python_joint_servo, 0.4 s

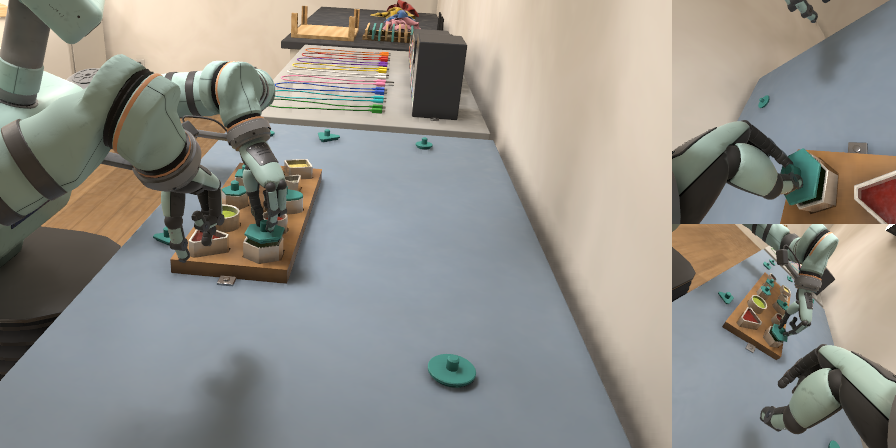R joints 73 93 -22 97 159 -106 -3, 505 -321 142, 0 0 -100, 34 94 0, 16, tips 13 19 104, 13 60 105, 5 36 62. L joints 112 31 -61 94 97 -93 75, 541 -110 76, 0 0 -100, -76 65 0, 2, tips 13 -29 105, 13 -51 106, 6 -37 58. Torso joints 98. Base. Camera 702 -926 463, -6 90 -42, 99 9 5
right.servo_j([1.279, 1.624, -0.390, 1.693, 2.771, -1.847, -0.045])
right.gripper.move(0.016)
right.move_thumb(0.013, 0.019, 0.104)
right.move_index(0.013, 0.060, 0.105)
right.move_middle(0.005, 0.036, 0.062)
left.servo_j([1.963, 0.549, -1.063, 1.646, 1.697, -1.620, 1.314])
left.gripper.move(0.002)
left.move_thumb(0.013, -0.029, 0.105)
left.move_index(0.013, -0.051, 0.106)
left.move_middle(0.006, -0.037, 0.058)
torso.move(0.098)
base.move(0.000, 0.000, 0.000)

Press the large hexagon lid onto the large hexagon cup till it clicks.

right.move_index(0.012, 0.060, 0.105)
left.servo_j([1.957, 0.555, -1.065, 1.662, 1.693, -1.619, 1.322])
left.gripper.move(0.000)
left.move_thumb(0.013, -0.036, 0.103)
left.move_index(0.014, -0.044, 0.104)
